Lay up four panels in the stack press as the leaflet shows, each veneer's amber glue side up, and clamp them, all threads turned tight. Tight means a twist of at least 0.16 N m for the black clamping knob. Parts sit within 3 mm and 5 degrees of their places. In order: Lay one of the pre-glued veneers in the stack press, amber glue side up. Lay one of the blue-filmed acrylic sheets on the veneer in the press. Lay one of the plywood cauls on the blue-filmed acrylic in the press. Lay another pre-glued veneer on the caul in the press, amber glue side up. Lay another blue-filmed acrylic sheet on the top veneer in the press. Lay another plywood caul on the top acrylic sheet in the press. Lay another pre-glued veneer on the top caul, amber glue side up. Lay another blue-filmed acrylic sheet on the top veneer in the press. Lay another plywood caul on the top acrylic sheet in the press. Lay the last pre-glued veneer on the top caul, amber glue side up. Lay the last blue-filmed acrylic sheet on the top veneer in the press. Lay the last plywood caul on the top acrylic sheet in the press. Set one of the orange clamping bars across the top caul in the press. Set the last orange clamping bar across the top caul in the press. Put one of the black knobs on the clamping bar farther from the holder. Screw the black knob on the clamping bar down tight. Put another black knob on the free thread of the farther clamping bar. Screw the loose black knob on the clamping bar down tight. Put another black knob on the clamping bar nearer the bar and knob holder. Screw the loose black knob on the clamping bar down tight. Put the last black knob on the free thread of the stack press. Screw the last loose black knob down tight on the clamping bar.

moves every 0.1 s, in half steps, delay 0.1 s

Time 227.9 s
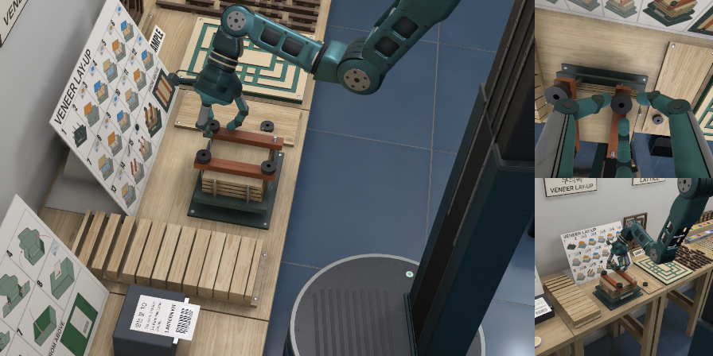C548 R500836590500600501551499586044t500470652i526515653m474515653e569782581

R475500528
R469500533
R477500546t500504499
R491502544t500507499
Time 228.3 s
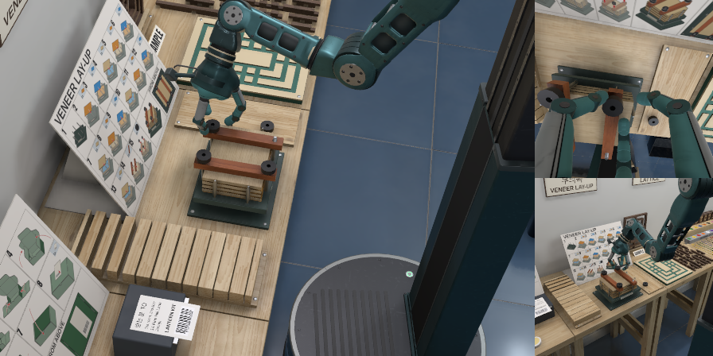C548 R496836595500600500551500586047t500465653i526515653m474515653e566781583

R484500506t500508499
R473498459500494500500t500506499
R493498446500460502500t500501500
R523500458500432502500t500503500i497499500m503498500
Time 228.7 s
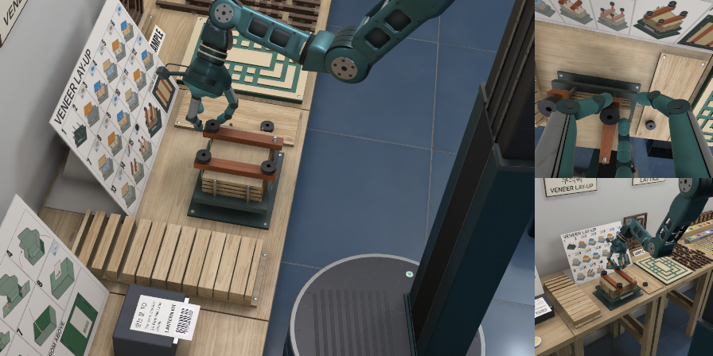C548 R492836593500600500547500588042t500472652i526515653m473515653e562779585

R526500476500448500500t500504500i496497500m501500500
R512500494500478500500t500505500
R502500502t500505500i495497500
Rt500504500i495497500
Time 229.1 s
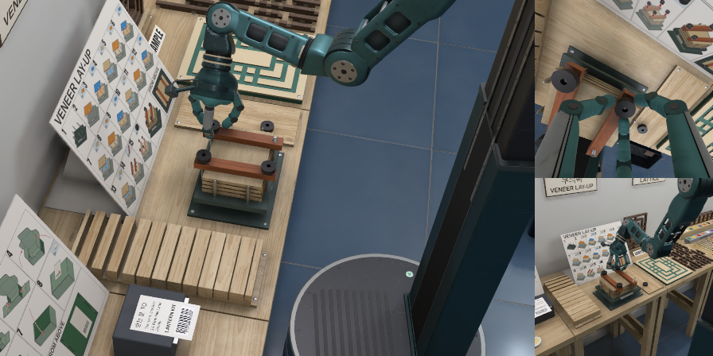C548 R496836589499600500518500598036t500477652i522513653m475515653e562779583

Rt500505500
Rt500499500i498499500
Rt500504498i494497497m506496498
Rt500508496i489494494m512493495
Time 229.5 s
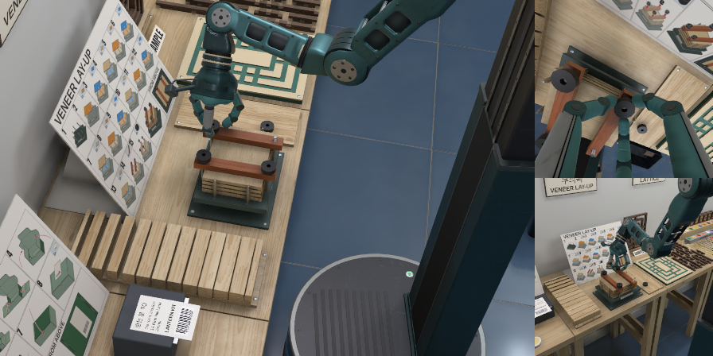C548 R496836589499600500518500598033t500479653i520511653m474515653e562779583

Rt500507497i490494495m510494496
Rt500505498i493496497m503498499
Rt500506498i492495497m504498499
Rt500508497i490494496m506497498
Ri489493495m507496497
hold
